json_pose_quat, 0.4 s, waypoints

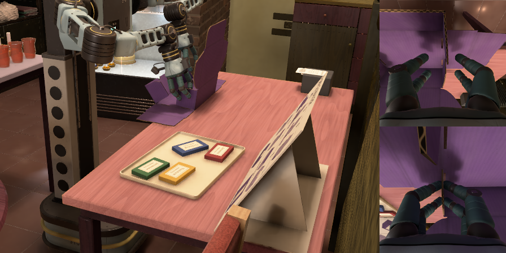R 438 -106 831, 37 1 -93, 0 100 1, 0, tips 18 -7 129, 19 7 129, -19 7 128, -19 -5 129. L 364 120 867, 30 0 -95, 0 100 0, 48, tips 19 30 131, 19 -34 131, -19 -32 131, -19 33 131. Base. Camera 1004 -1539 1366, -33 86 -39, 93 37 3
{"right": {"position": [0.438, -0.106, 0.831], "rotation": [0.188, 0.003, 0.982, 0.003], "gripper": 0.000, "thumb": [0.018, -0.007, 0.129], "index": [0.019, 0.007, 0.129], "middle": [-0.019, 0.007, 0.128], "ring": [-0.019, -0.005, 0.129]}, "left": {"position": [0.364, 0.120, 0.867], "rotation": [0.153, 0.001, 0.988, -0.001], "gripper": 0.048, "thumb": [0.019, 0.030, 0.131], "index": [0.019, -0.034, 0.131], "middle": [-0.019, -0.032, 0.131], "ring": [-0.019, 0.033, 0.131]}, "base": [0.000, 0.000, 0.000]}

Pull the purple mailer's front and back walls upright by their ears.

{"right": {"position": [0.436, -0.106, 0.824], "rotation": [0.170, 0.000, 0.985, 0.001], "thumb": [0.019, 0.007, 0.121], "index": [0.019, -0.015, 0.115], "middle": [-0.019, -0.016, 0.114], "ring": [-0.019, 0.022, 0.112]}, "left": {"rotation": [0.152, 0.001, 0.988, -0.001], "gripper": 0.028, "thumb": [0.019, 0.019, 0.129], "index": [0.019, -0.018, 0.128], "middle": [-0.019, -0.016, 0.128], "ring": [-0.019, 0.017, 0.129]}}
